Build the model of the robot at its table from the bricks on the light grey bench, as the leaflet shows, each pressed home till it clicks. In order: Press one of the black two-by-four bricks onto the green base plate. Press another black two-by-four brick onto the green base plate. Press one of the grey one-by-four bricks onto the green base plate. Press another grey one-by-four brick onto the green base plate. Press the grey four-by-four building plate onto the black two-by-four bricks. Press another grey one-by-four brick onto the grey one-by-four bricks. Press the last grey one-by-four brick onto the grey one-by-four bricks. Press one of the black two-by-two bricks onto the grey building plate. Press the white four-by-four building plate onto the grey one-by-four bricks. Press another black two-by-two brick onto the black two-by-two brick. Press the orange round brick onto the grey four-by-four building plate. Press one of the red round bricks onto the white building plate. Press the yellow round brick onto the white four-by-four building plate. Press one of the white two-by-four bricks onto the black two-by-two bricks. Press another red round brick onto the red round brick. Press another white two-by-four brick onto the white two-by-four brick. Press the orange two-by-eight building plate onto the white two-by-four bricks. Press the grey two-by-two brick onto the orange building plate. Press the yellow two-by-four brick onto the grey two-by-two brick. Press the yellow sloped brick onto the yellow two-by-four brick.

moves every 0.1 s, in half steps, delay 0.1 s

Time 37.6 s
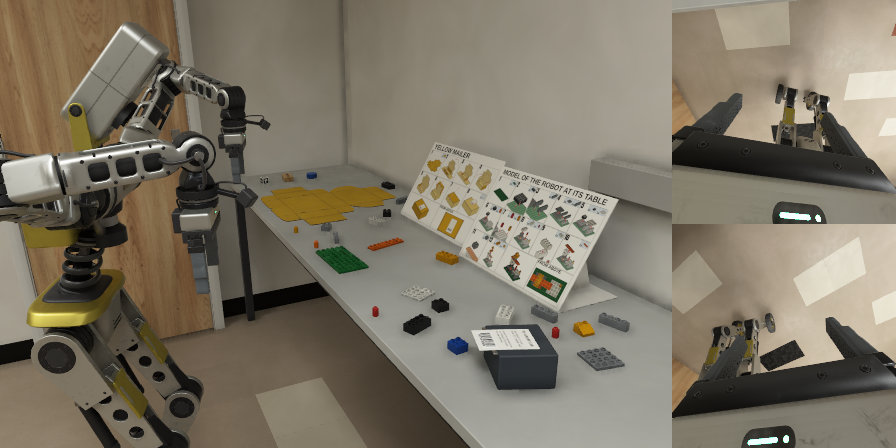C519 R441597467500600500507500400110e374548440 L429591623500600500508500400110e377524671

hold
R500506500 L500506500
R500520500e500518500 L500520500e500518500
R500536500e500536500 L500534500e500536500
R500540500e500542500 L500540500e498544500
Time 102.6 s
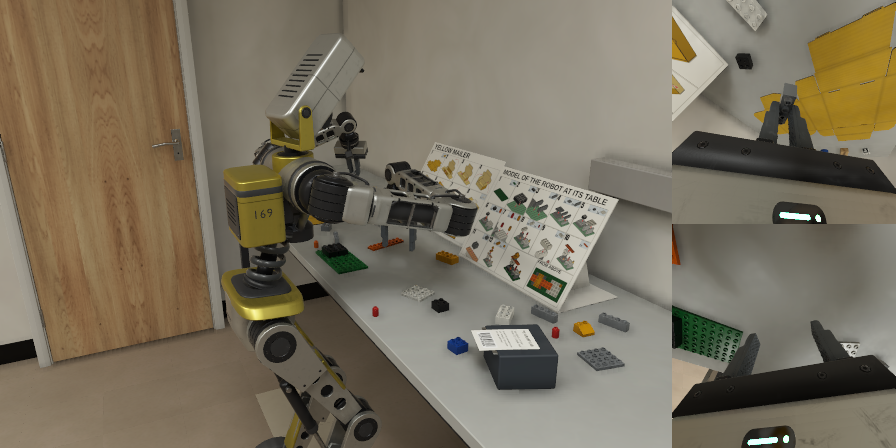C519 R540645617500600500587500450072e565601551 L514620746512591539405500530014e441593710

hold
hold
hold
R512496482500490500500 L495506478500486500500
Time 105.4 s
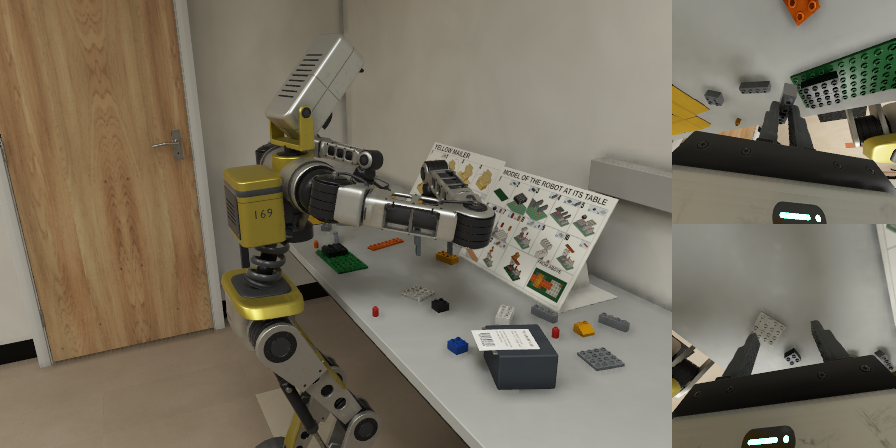C519 R559638586500600501600500501072e566594515 L503641668461591511475501403014e469583710

L491518437498462499500
L491518437498462499500
L494518436498462499500
L494520436500462500500
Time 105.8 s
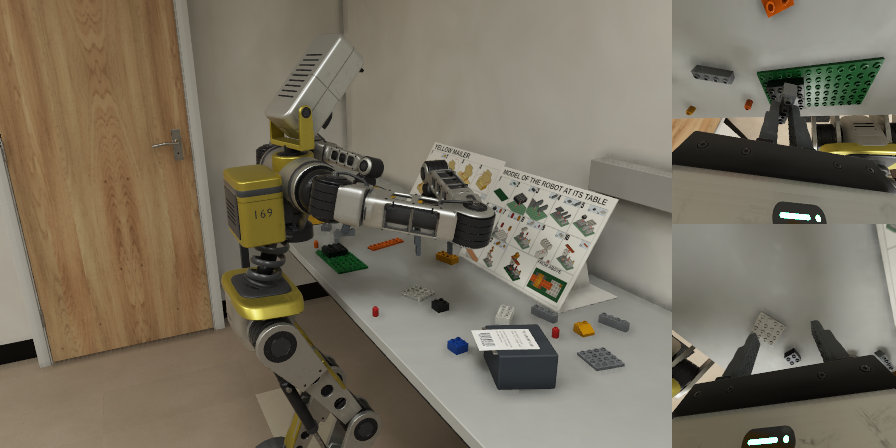C519 R559638586500600501600500501072e566594515 L501645654459591499503500400014e474586708

L493522438500462500500
L492526440500464500500
L496530445498466499500
L497534465498476499500
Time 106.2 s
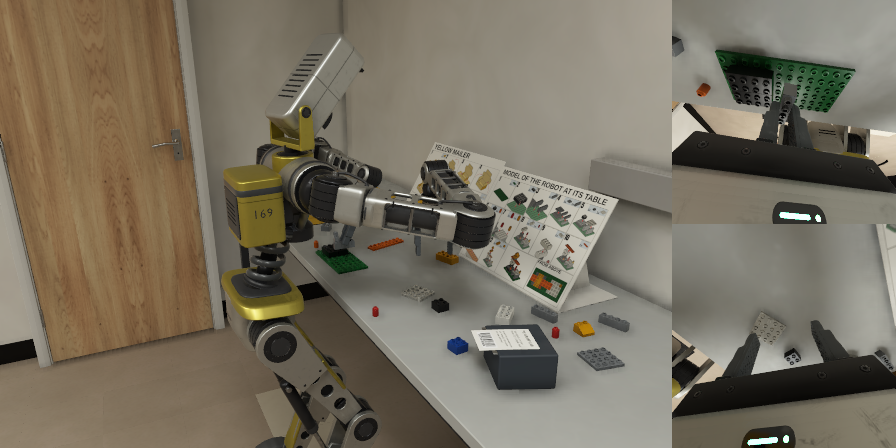C519 R559638586500600501600500501072e566594515 L500650640461591488530501405014e479590706

L498536484500486500500
L501524496
hold
hold
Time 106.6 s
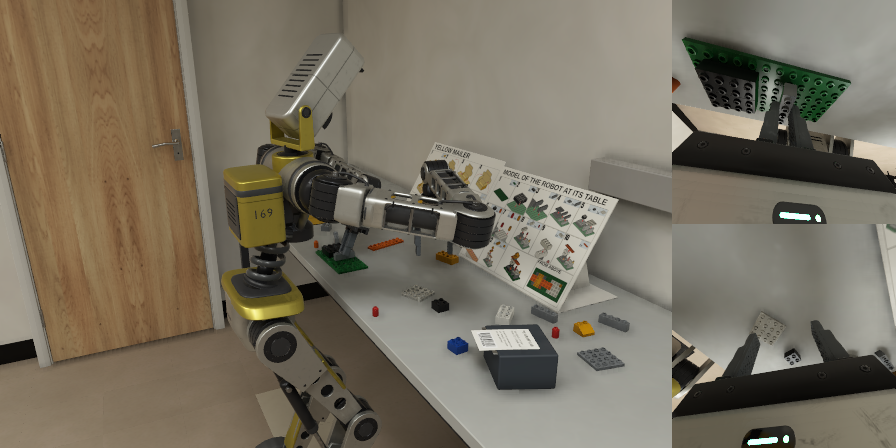C519 R559638586500600501600500501072e566594515 L500656637462591485539500408014e481594705

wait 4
L497502501498502499500
L496506499
L497510501
L500510500
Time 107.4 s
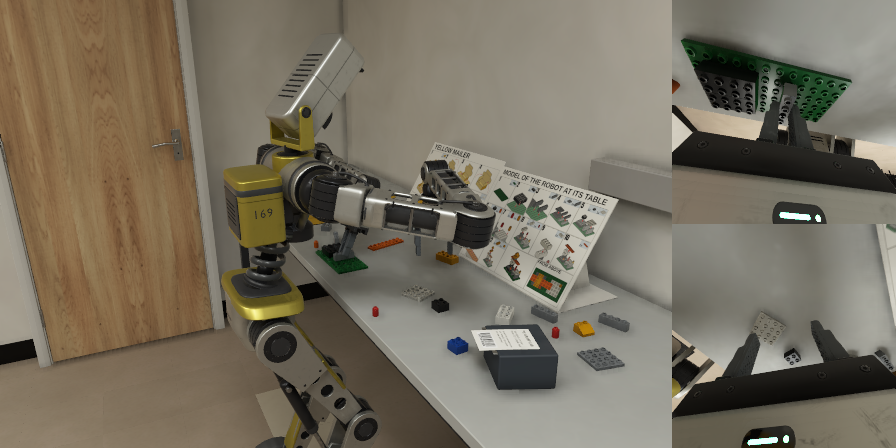C519 R559638586500600501600500501072e566594515 L499657637463592484538499407014e480595705

L500510500
L500516500
L500522500
L498526499
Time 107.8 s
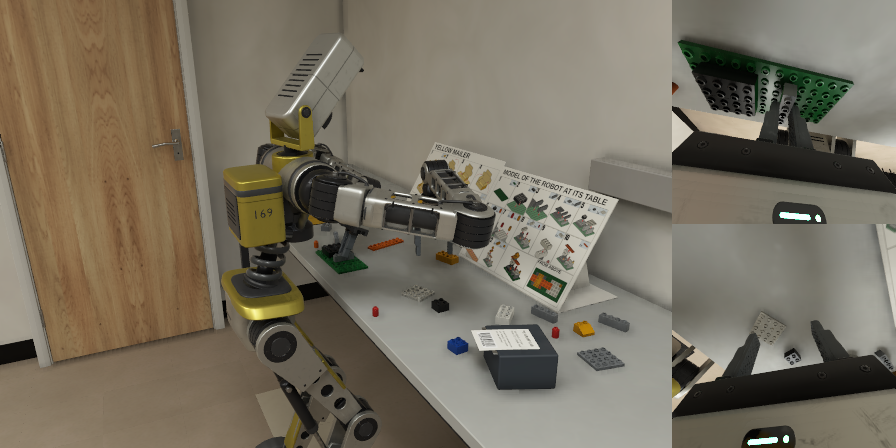C519 R559638586500600501600500501072e566594515 L499657637462591484538499407014e480595705

L497528501
hold
hold
L500514500
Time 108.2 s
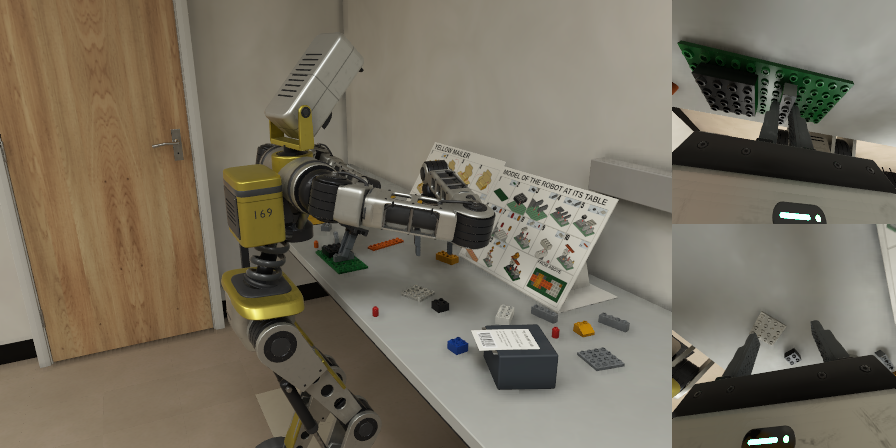C519 R559639586500600501600500501072e566594515 L499657637462591484537499407014e480595705

L500504500
L501496498
L501492498
hold
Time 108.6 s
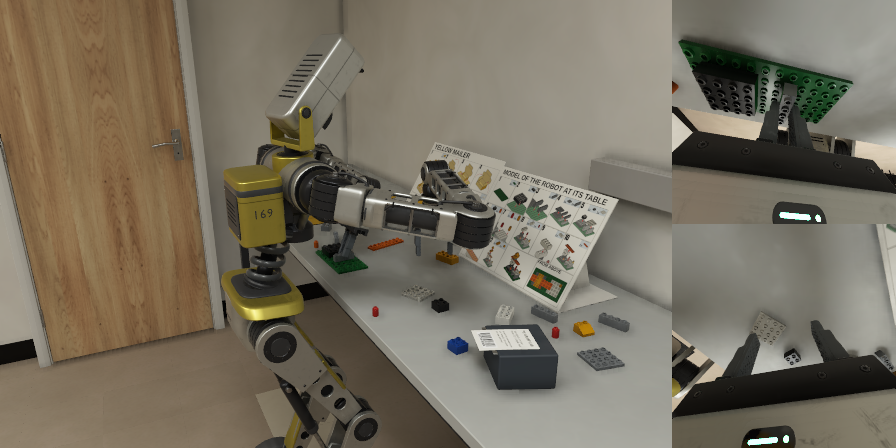C519 R559638586500600501600500501072e566594515 L500657637463591484538499407014e480595705

hold
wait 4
L500502500
L498504499
L498508499
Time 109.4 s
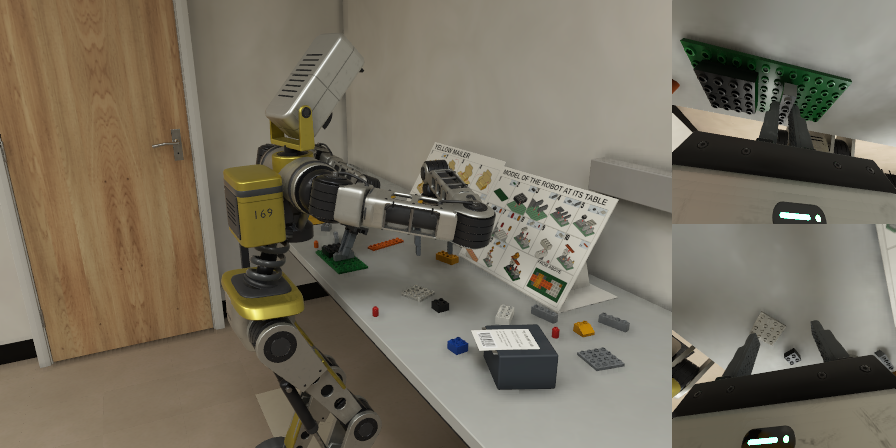C519 R559638586500600501600500501072e566594515 L500656637463592484538500407014e480595705

L500510500
L500510500
L499512502
L499518502
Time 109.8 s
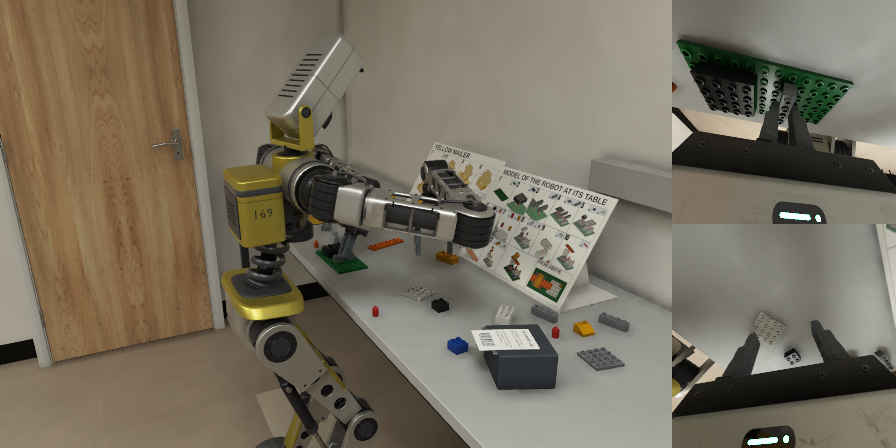C519 R559638586500600501600500501072e566594515 L499658637463591484538500407014e480596705

L499520502
L499520502
L499520502501498498500
hold
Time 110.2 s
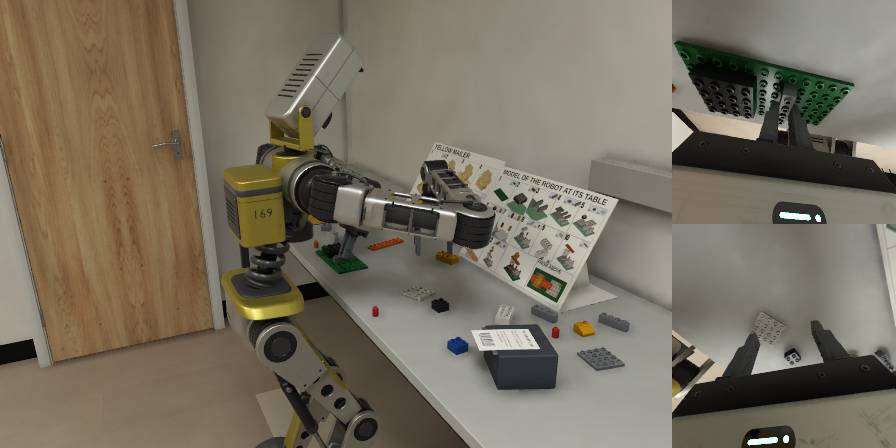C519 R559638586500600501600500501072e566594515 L499658637462591484538500407014e480596705

hold
L499510502
L499502502501500498510
hold
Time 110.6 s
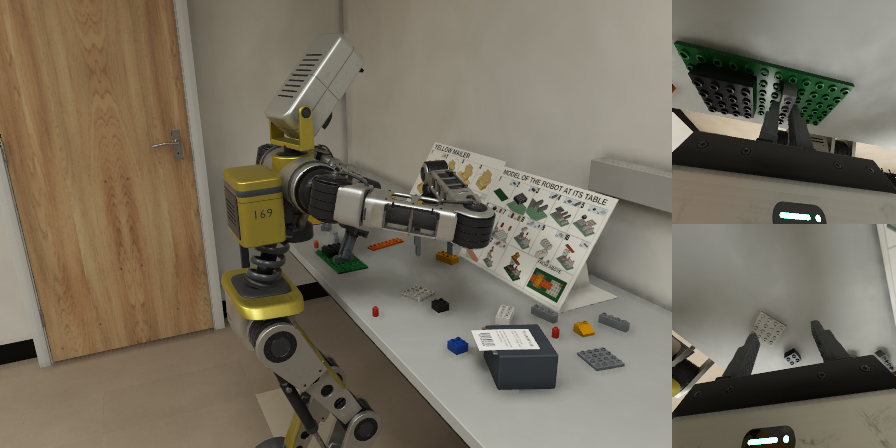C519 R559639586500600501600500501072e566594515 L499658637462591484538500407014e480596705

L500500500
hold
hold
hold
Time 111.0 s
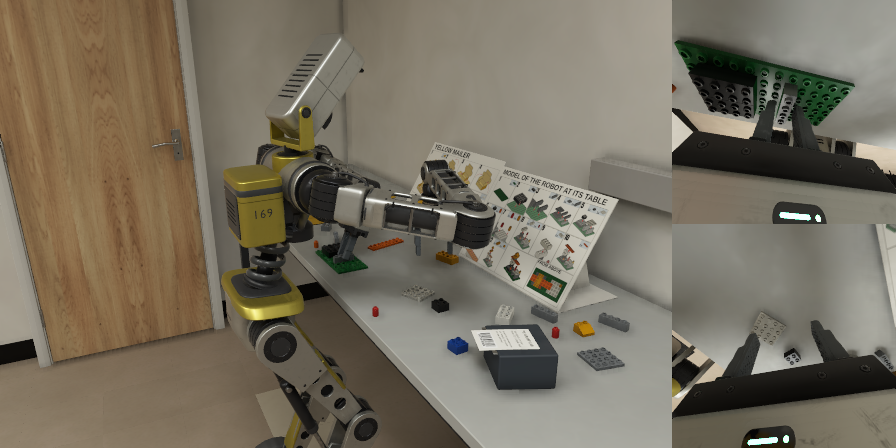C519 R559638586500600501600500501072e566594515 L499658637462591484538500407024e480596705

R520498487502506501511 L500484500
R545494472504512501500 L500466500
R566494455508518498500 L502456501502506497500
R577496448511522498500 L502452501503514492500
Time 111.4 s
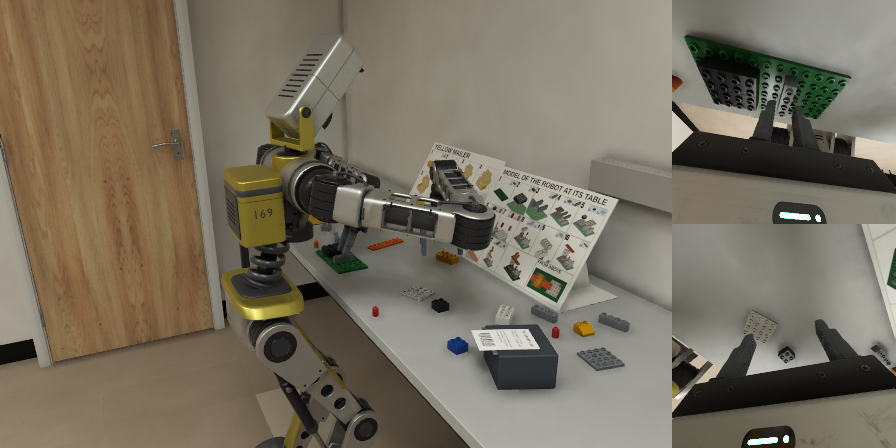C519 R566637583500600503600500495083e564594511 L499654637463592485537500407024e480595705

R585498443513526499500 L501452503504518491500
R587500440511526498500 L501458503504518491500
R587500440509526497500 L502476501502512494500
R589500441511526495500
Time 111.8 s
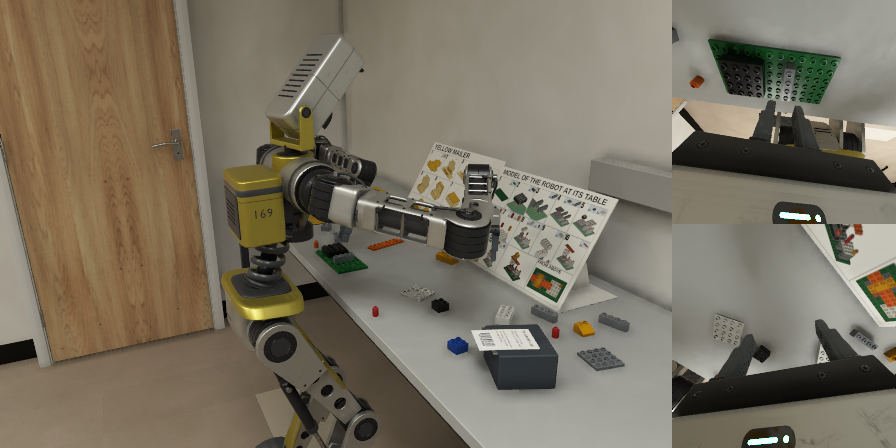C519 R585637570502599511597500477083e559593499 L500644637468594492526500403024e481589705

R589500441511526495500 L500500500
R589500441511526495500e487492480
R589500441511526495500e489490483
R590498439512526493500
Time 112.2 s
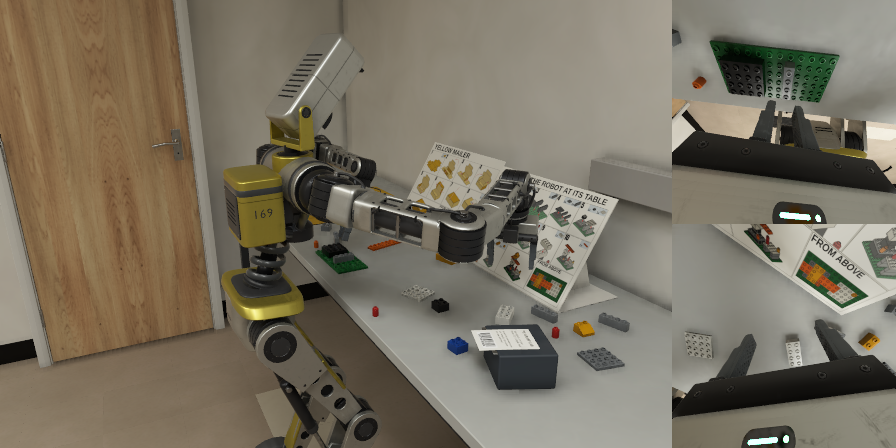C519 R604637558508598518591501458083e555592493 L500644637468594492525500403024e482589705

R590498439510526492500
R588500438509526494500
R589504441507526493500
R589506441508526491500
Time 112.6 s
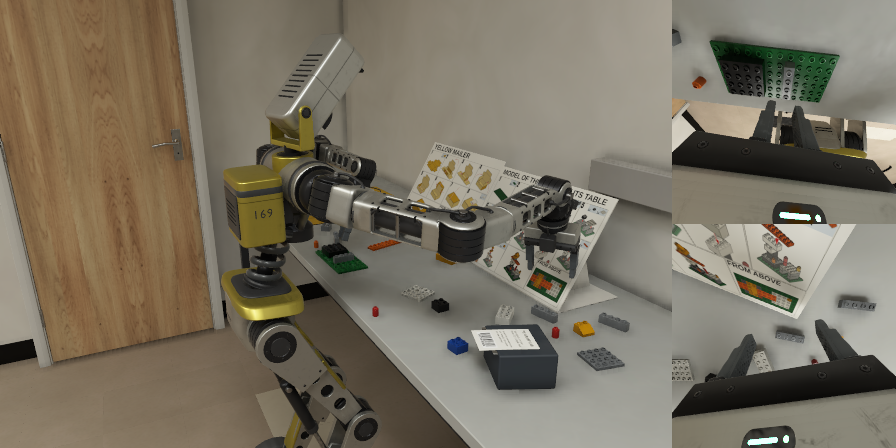C519 R624637545516596524581501441083e555592492 L500644637468594492525500403024e482589705

R591510442508526491500
R588518443508526491500
R578532451507524490500
R565542459504522491500
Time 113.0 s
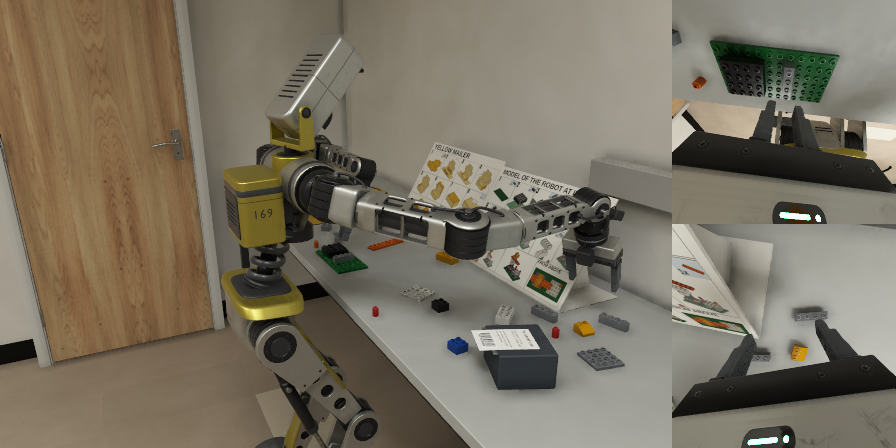C519 R643640533526593526568501427083e559593498 L500644637468594492525500403024e482589705

R539546478503514492500
R516542494502508497500
R504526501
hold
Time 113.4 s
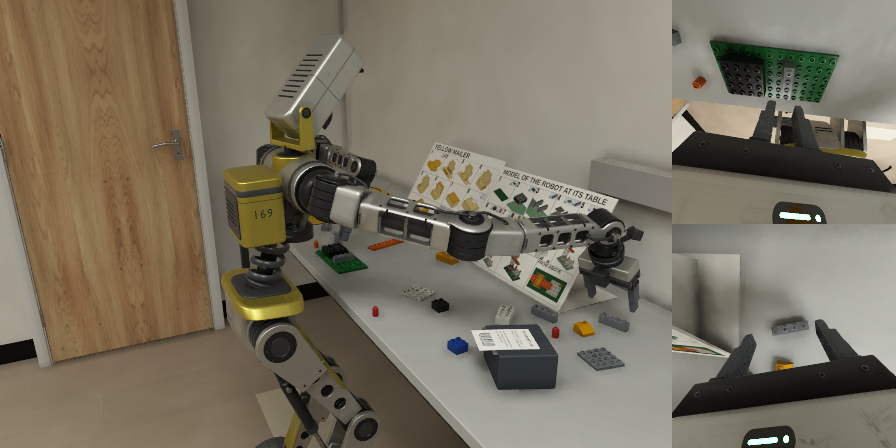C519 R650649528532591525561501421083e562596505 L500644637468594492525500403024e482589705

R499502502
hold
R500506500
R506526499500502500500
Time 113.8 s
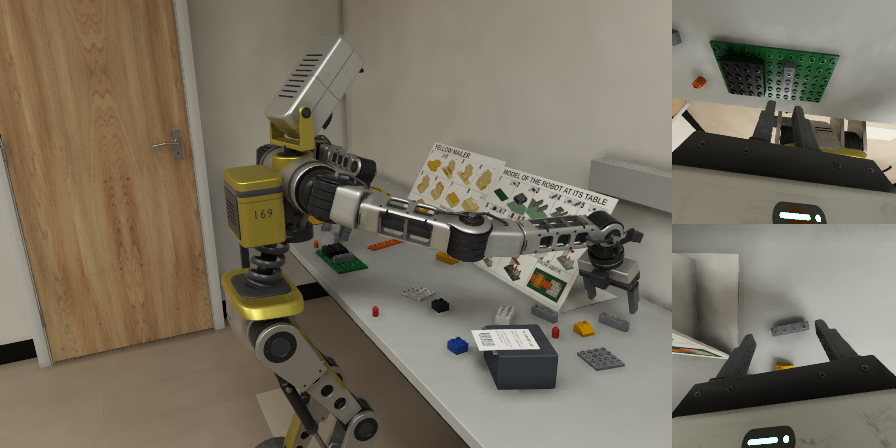C519 R651650528532591525561500421083e561597505 L500644637468594492525500403024e482589705

R511548498500504500500
R510554499
R503542499
R501522498
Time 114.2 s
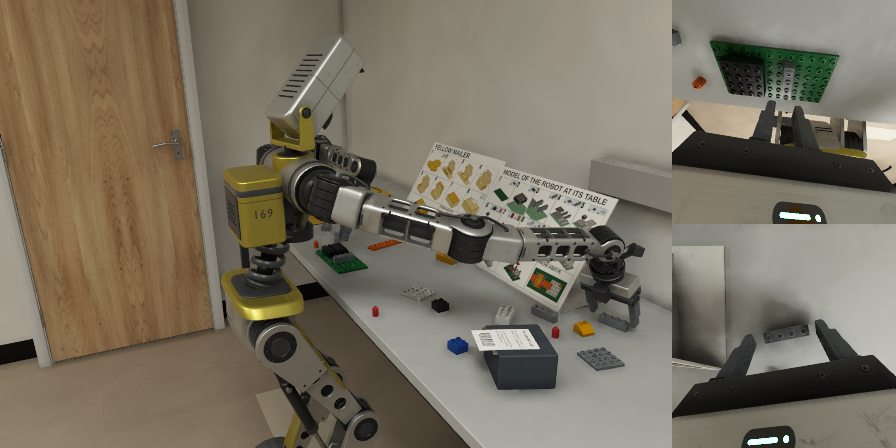C519 R652659528532591524559501420083e563600510 L500644637468594492525500403024e482589705

R501508498
hold
R500500500500500500460
R500498500500500500460
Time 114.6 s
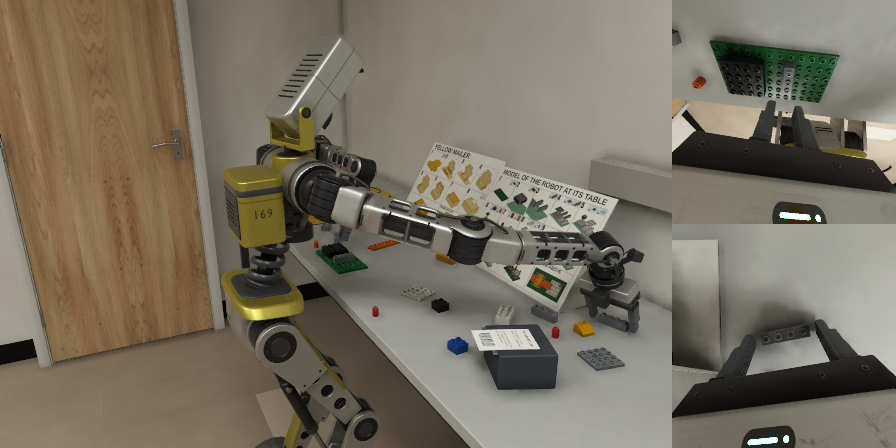C519 R652661528532591524559501420083e563601511 L500644637468594492525500403024e482589705

R500498500500500500460
R500500500500500500490
R500500500500500500490
R500500500500500500490
R500500500
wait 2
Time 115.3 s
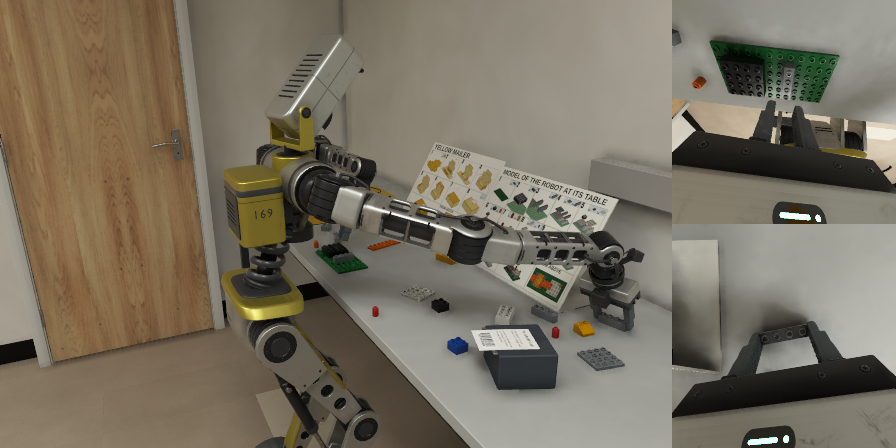C519 R652661528532591524559500419062e563601511 L500644637468594492525500403024e482589705

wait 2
R500472500500494500500
R499444502500488500500
R497430501500480500500
R498434503500474500500
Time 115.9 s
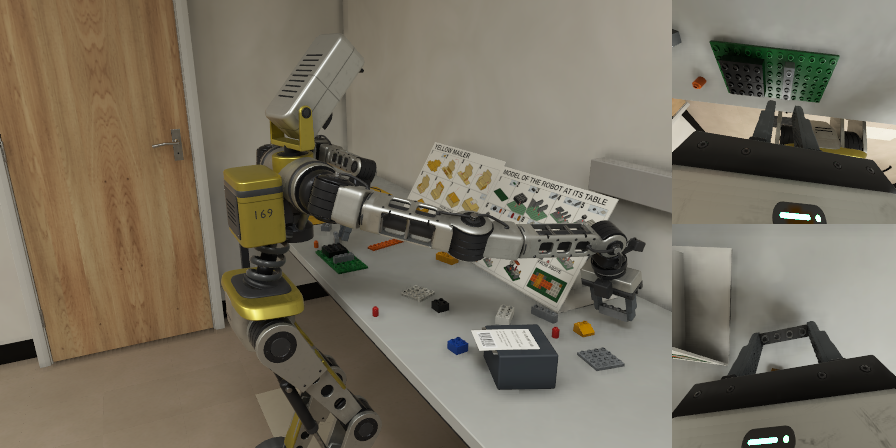C519 R652653528531591526564500423062e563598510 L500644637468594492525500403024e482589705

R499458502500482500500
hold
hold
hold
hold
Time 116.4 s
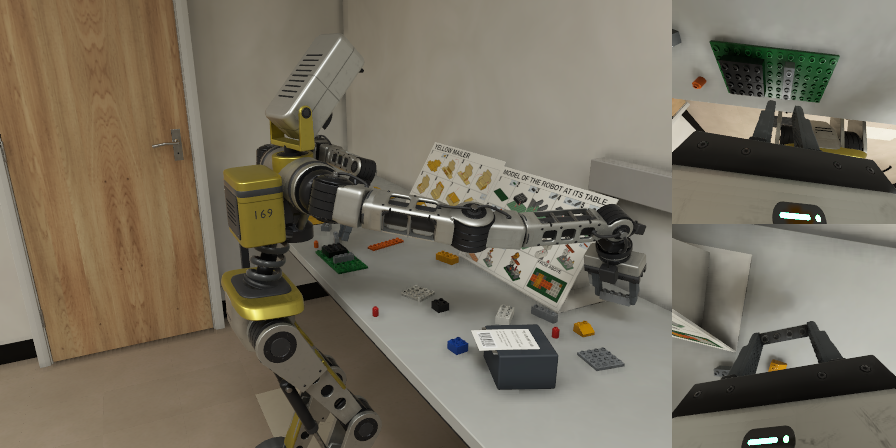C519 R652646528528591529572500431062e564594511 L500644637468594492525500403024e482589705

B499500500
B490500498
B476500496
B464500494
B464500494
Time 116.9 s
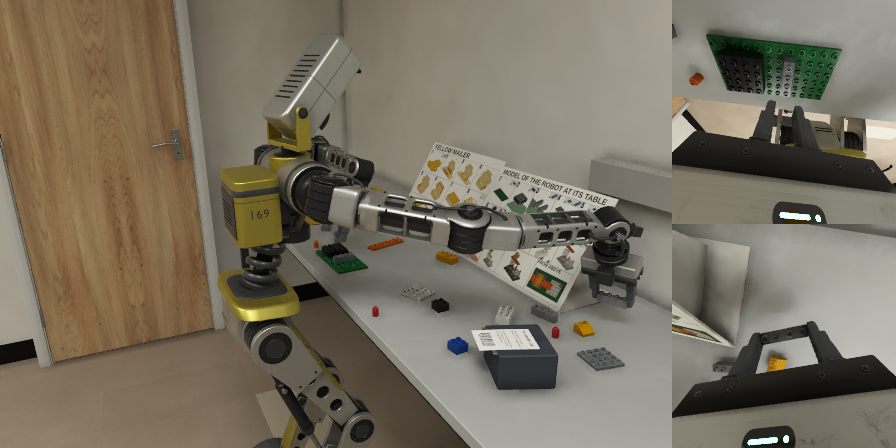C519 R648646526528592529571500430062e560594509 L496644636467594492524500403024e478589703

B474500495
hold
hold
hold
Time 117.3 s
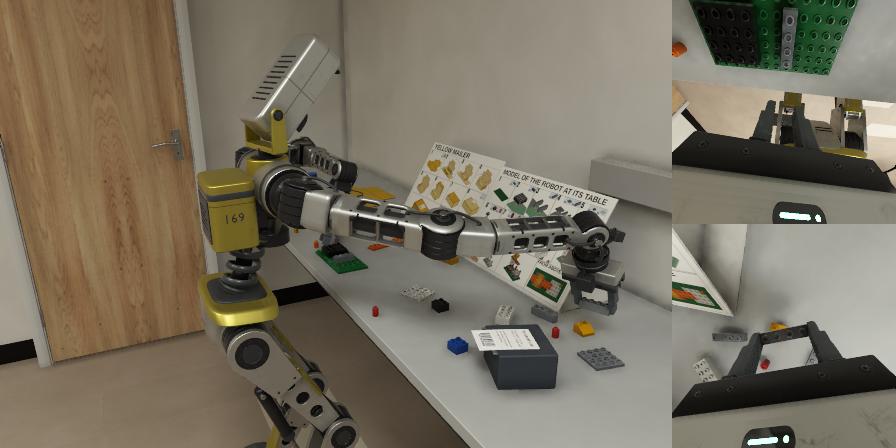C519 R636645518529591529570500429062e548594502 L486644630468594492523500403024e469589699

hold
hold
hold
R482500517500494500500 L509496523500510496500
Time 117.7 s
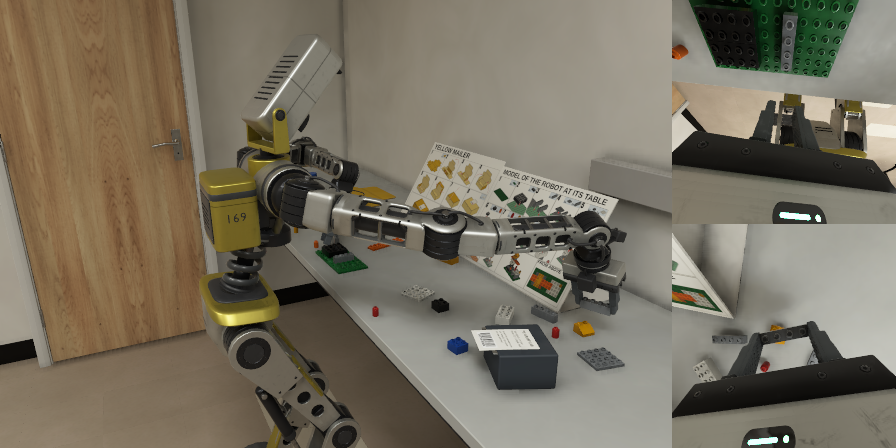C519 R637646519529591529570500429062e549594503 L487644631468594492523500403024e470589699

R458500537500488500500 L517490544501520491500
R438500553500484500500 L523486557503524488500
R426502565502482501500 L528486565502528485500
R419504569502480501500 L530488569500530486500
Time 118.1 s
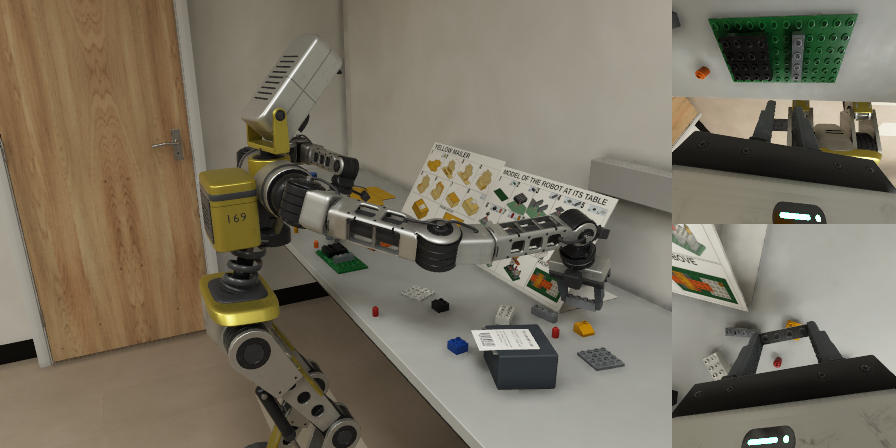C519 R629646525527591530575499434062e544597493 L490642639472596497511500401024e465587701

R415502572502478501500 L529488566500530486500
R416502573500476500500 L527486562501528487500
R416502573499476502500e483494478 L523488554500524488500
R416502573501478503500 L513492532500514493500
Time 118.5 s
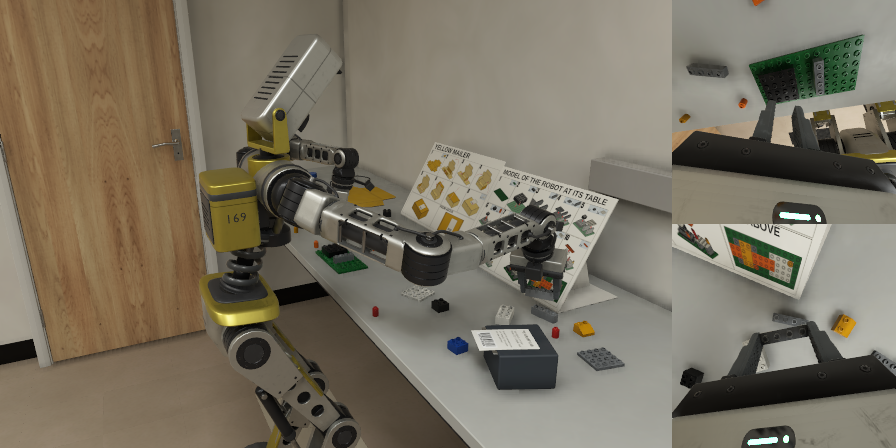C519 R611646540522591534585499447062e537599484 L496639653483598501489500401024e454585704

R418500574502478501500 L505498510
R416504573502478501500
R416502573500478500500
R416502573500478500500
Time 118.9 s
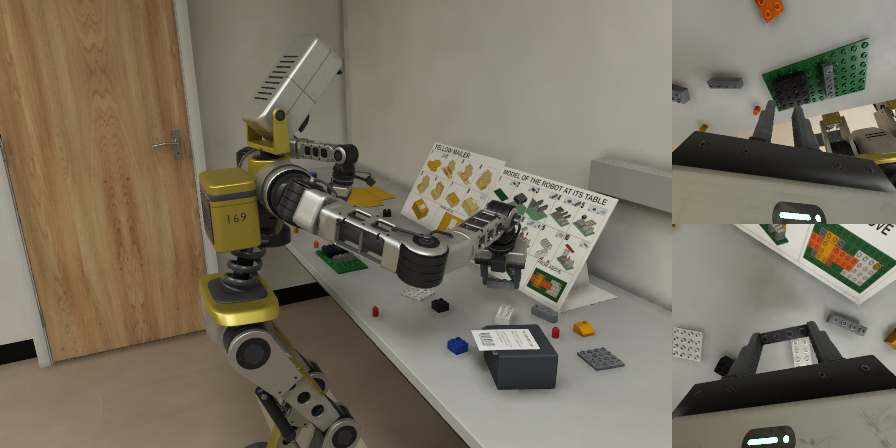C519 R592647555516591538592500461062e535599481 L497638657486599502483500401024e451584705

R418502571499478502500
R418502571501478503500 L500500500
R418502571502478501500
R418502571500478500500
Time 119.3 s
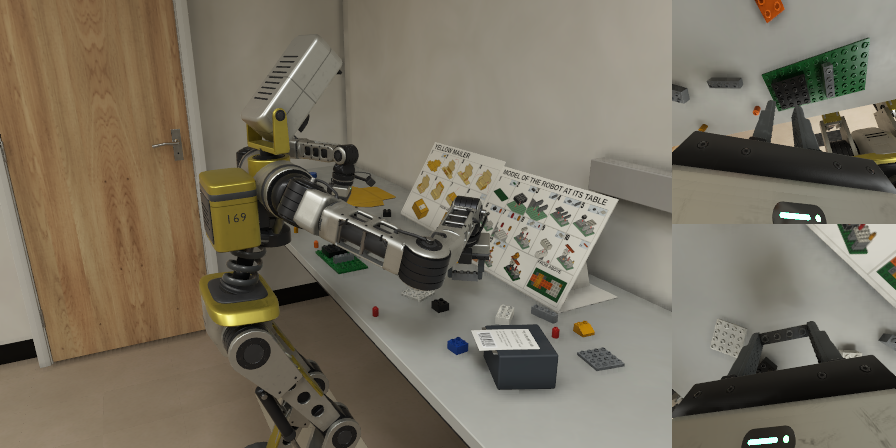C519 R574647571509591539597500477062e537602484 L497638657486599502483500401024e451584705

R418502571500478500500e523512538
R418502571500478500500
R419502569500478500500
R419502569500478500500
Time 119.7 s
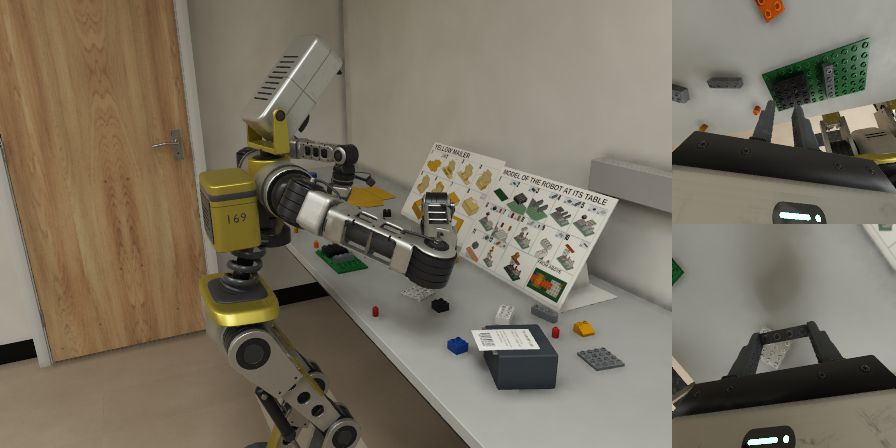C519 R555648586503591540600500493062e541605493 L497638657486599502483500401024e451584705

R418502571502478501500
R418500571502478501500
R416502570500480500500
R418502571500480500500
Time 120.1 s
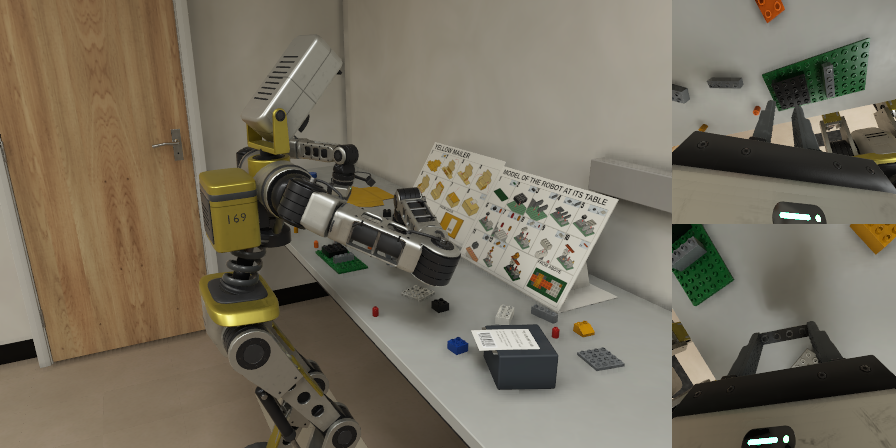C519 R537648600496591541599500510062e546610507 L497638657486599502483500401024e451584705

R418504571500478500500
R419506569500478500500
R420508568502478501500
R426512562502480501500
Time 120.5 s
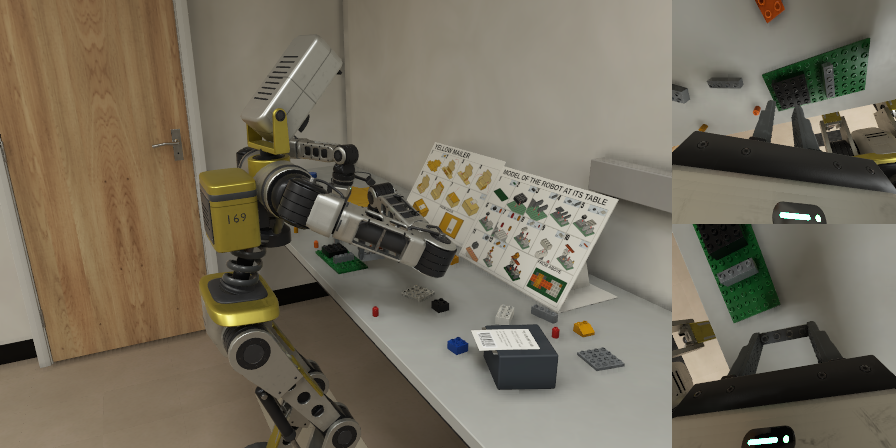C519 R519649615490591539597500526062e547614527 L497638657486599502483500401024e451584705

R435518554500484500500
R460528534500490500500
R484532511
R497522501502498501500
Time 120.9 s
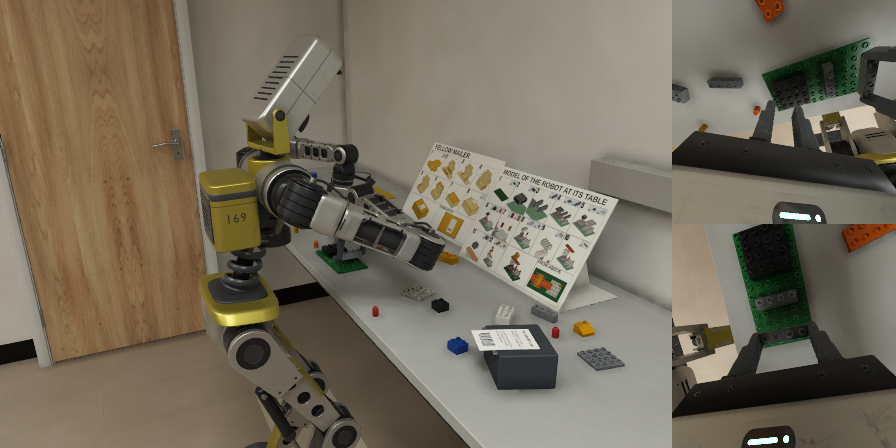C519 R505653626485592537593500537062e544617542 L497638657486599502483500401024e451584705

hold
hold
hold
hold
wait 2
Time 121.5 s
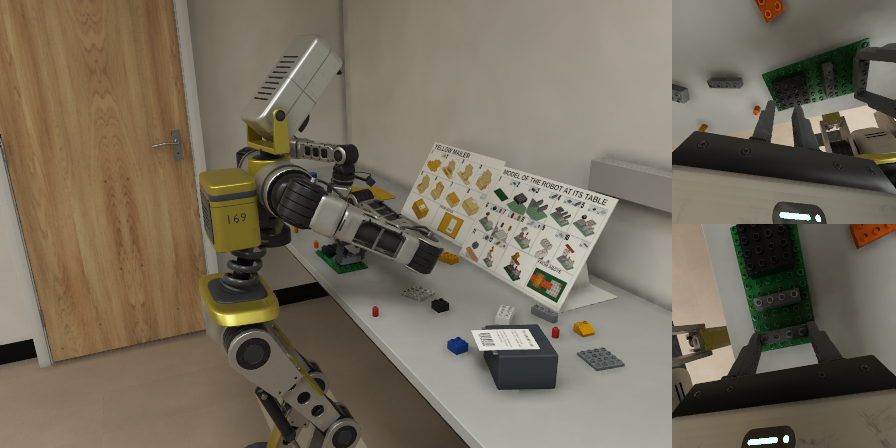C519 R505656626484591538593500538062e544619541 L497638657486599502483500401024e451584705

R502500501
hold
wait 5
R498506499498500499500
R497512498
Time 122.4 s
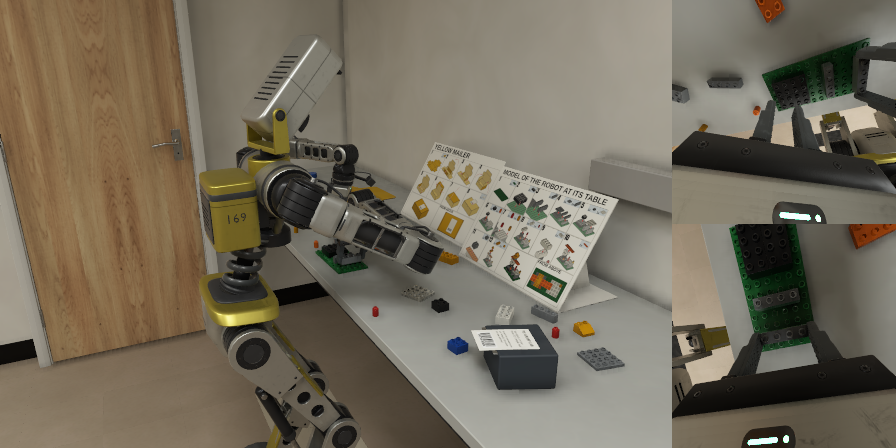C519 R505656626484591538593500538062e544619541 L497638657486599502483500401024e451584705

R498514499
R500512500499500502500
R500512500
R501516498e500498496
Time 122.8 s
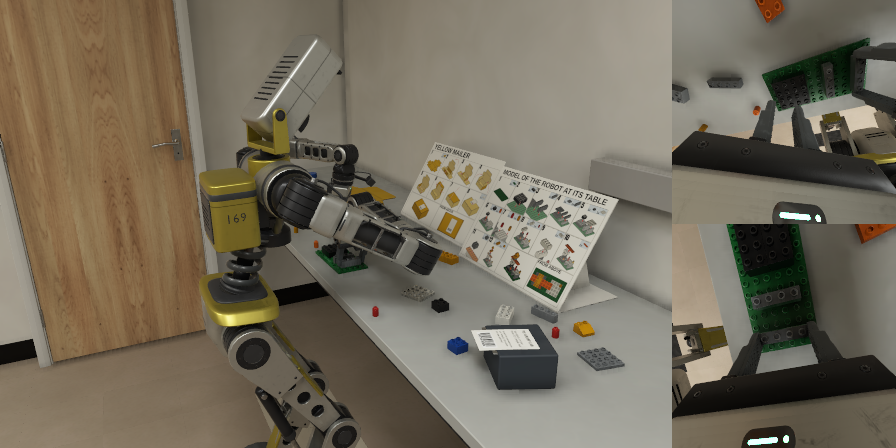C519 R504658626484591537593501538062e543620541 L497638657486599502483500401024e451584705

R501524498
R500530496
R502524497
hold
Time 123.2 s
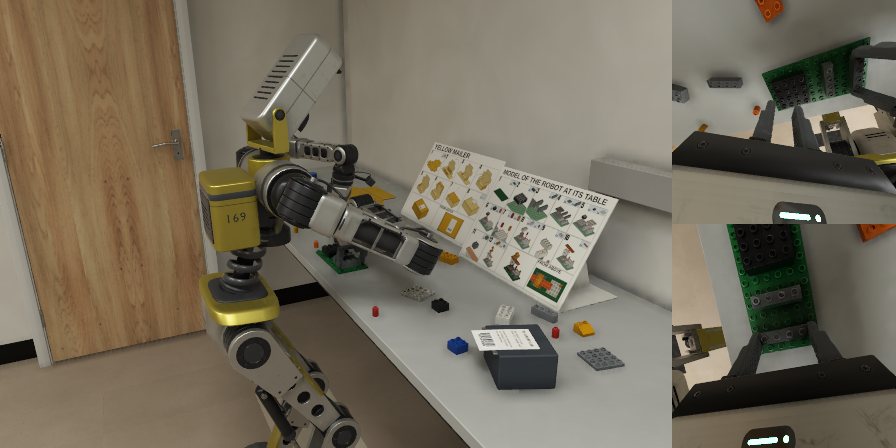C519 R504659626484591538592500538062e543619540 L497638657486599502483500401024e451584705

hold
R501512498
R500504500496500500510
R500500500
hold
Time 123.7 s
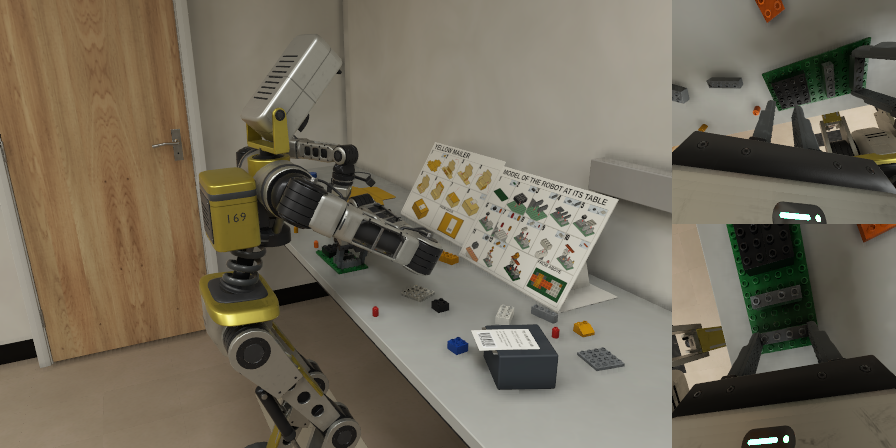C519 R504659626484591537592500538068e543619541 L497638657486599502483500401024e451584705

hold
hold
hold
R502474497501502498500 L515500521499512497500
R509452489501506498500 L529500544498522496500
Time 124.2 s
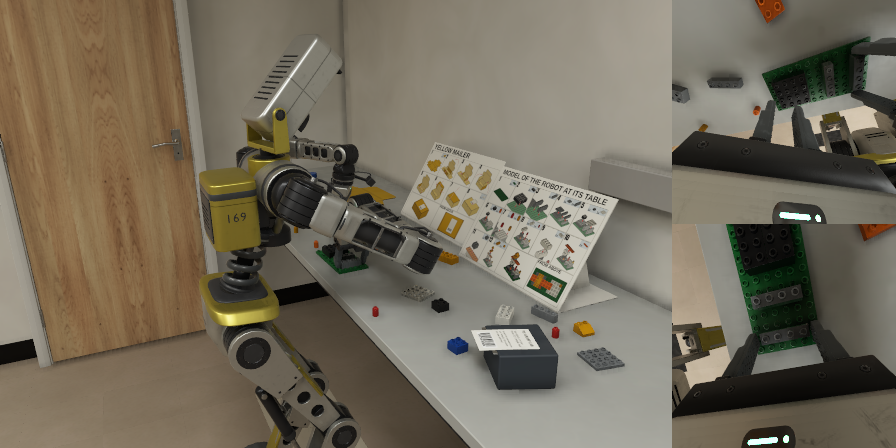C519 R504659626484592537592501538072e543619541 L497638657486599502483500401024e451584705

R534456465498514499500 L538500559499528494500
R558474437496524500504 L546500566500532493500
R572484423496530500500 L546500569499536494500
R574490419497530501500 L545500571497536493500
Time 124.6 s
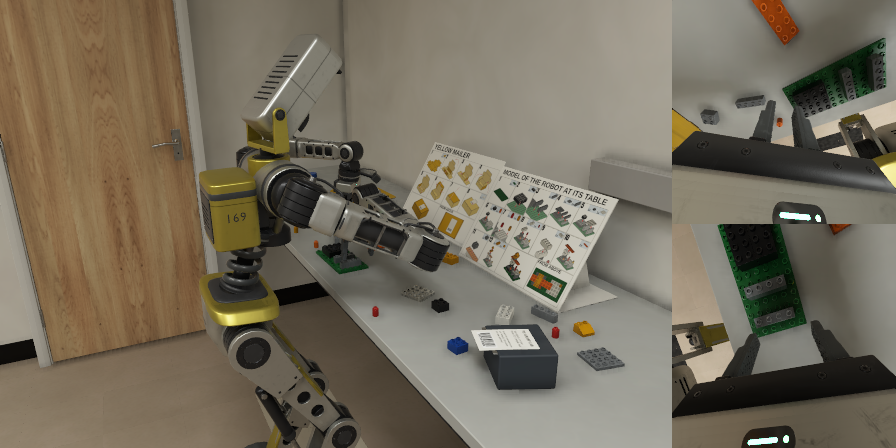C519 R512651619489592537596500528076e546615534 L505638669491599503464500407024e448584705

R574494419497530501500 L546500569497534493500
R573496418496530500500 L546500569497534493500
R574496419496530500500 L543500563497532493500e507494500
R576498418496530500500 L537500554499528494500
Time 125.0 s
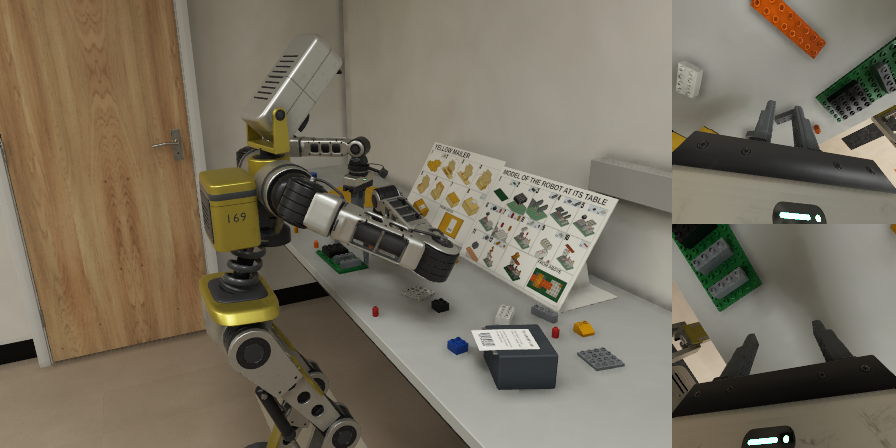C519 R528649602498593537600500505076e547611513 L514638685496600502441499419024e448585705

R576498418496532500500 L522500533499518497500
R574498416496532500500
R574498416496530502500
R576496418496530502500
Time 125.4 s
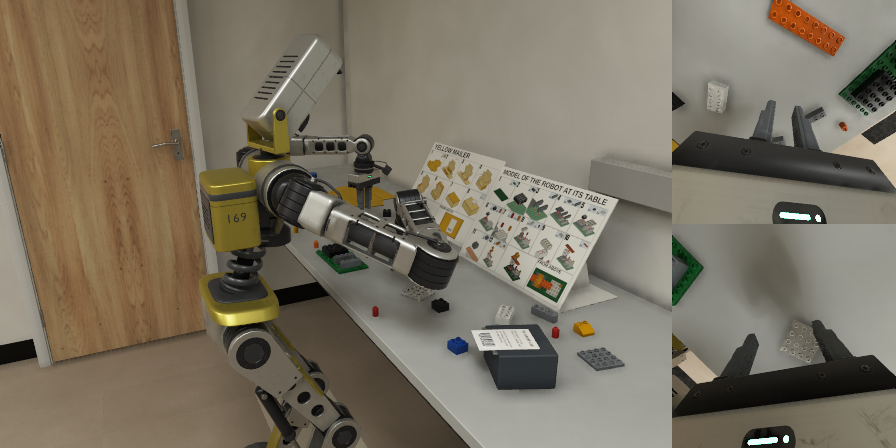C519 R545648584506594534598500482076e542606494 L519638692498600501431499428024e449584705

R576496418496532500500
R573498418496532500500
R573498418496530502500e473472460
R574498416496530502500e476472466
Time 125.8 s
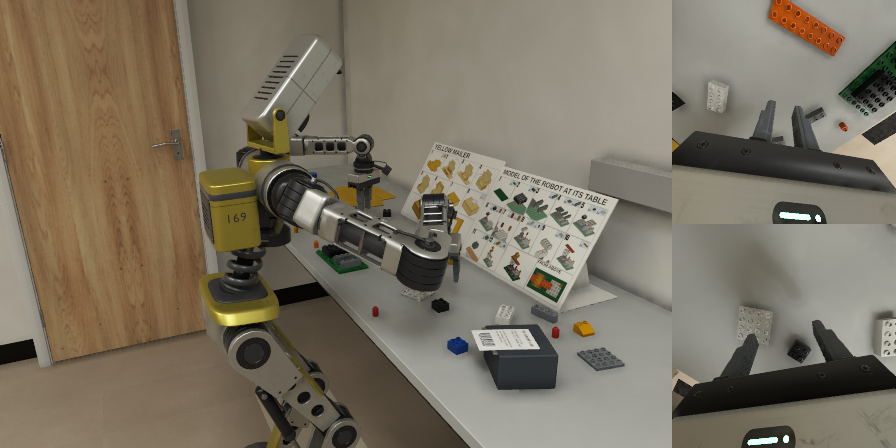C519 R562648566513595529591500459076e535601481 L519638692498600501431500428024e449584705

R574496416497530501500
R574496416497530501500
R574498416496532502500
R574496416496532502500
